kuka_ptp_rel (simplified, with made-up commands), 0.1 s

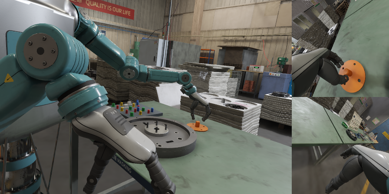R joints 19 11 -11 121 6 -96 15, 473 -206 137, 0 0 -100, 100 0 0, 96, tips 15 -12 123, 21 106 124, 4 106 125. L joints 43 37 -5 46 41 -53 -15, 582 541 54, 0 0 -100, -99 -17 0, 36, tips 15 -21 124, 23 -72 125, 6 -72 125. Torso joints 352. Base. Camera 552 -429 342, -26 94 -21, 96 28 9

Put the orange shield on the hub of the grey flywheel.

L: PTP_REL {A1 0.26, A2 -0.44, A3 -0.04, A4 -1.56, A5 0.21, A6 1.14, A7 -0.90}
